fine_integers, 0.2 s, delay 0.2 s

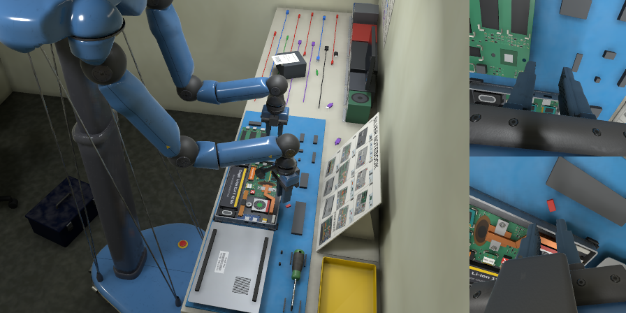R 548 -63 63, 0 0 -100, 62 -79 0, 24. L 477 215 90, 0 0 -100, 100 -1 0, 32. Base. Camera 618 -1194 1259, -15 73 -67, 98 19 -1
54806,-6282,6298,-29665,-10246,-47,2384,47707,21454,8998,-22315,-22087,-10,3250,0,0,0

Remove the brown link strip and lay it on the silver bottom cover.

45687,-7994,7087,-31197,-3851,2,3450,47646,21426,9048,-22316,-22086,-31,3250,-4,-12,-1
